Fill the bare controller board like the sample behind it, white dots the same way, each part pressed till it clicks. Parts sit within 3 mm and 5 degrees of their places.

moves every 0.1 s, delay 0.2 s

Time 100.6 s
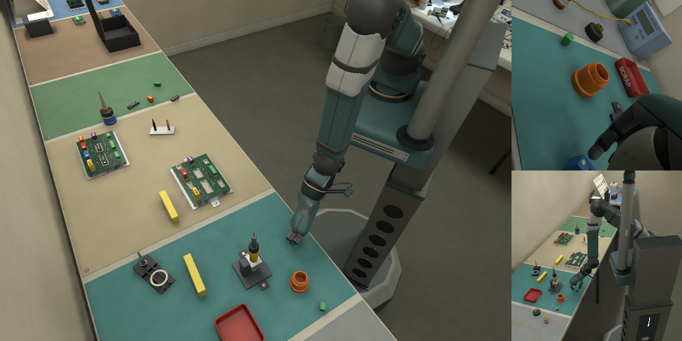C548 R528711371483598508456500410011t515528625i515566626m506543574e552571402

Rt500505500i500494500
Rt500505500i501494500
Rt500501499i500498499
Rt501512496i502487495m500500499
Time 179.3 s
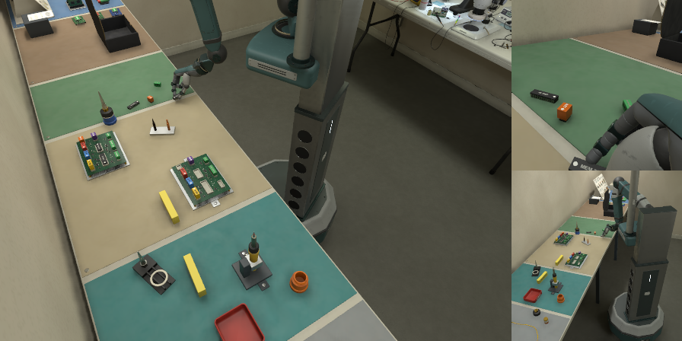C548 R423711532466582454420500560002t515535624i516560624m507544569e456582542

R502508498
R500505499m500500497
R500501500
hold
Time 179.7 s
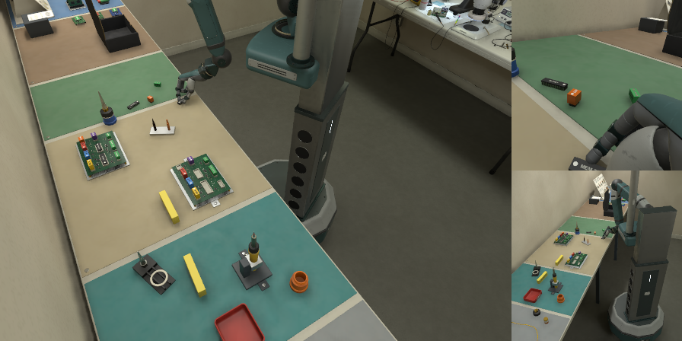C548 R427714530467582453418500558002t515535624i516560624m507544566e454586540

Rm500501499
Rt501505499i501495499
Rt500502500i500498500
Rt500499500i500501500m500499501
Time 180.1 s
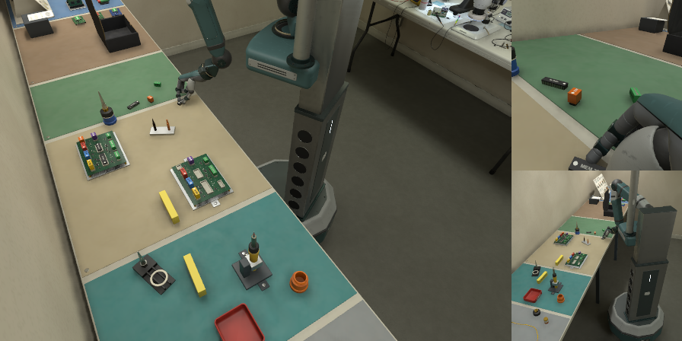C548 R427715530467582453418500558002t516535624i516560624m507544563e454587540

Rt500497500i500503500
Rt500495500i500505500
Rt500492500i500507500m500500502
Rt500494500i500504500m500500507
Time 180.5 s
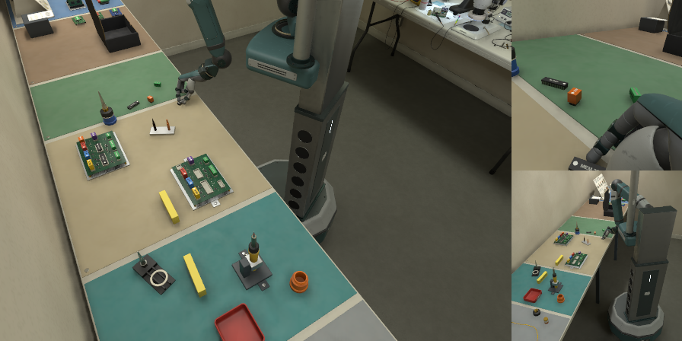C548 R427715530467582453418500558005t516533624i516562625m507544564e454586540

Rm499500508
R500499500
R500491500m500499503
R500483500502498500500m500500502
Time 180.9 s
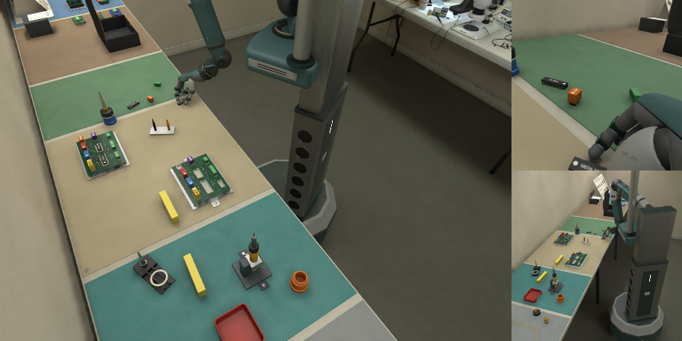C548 R427715530467582453418500558014t516527624i516567625m507543570e454587540

R499481498509491497500m500500502
R499485496517483494500
R498491495521478493500
R498496495522475493500
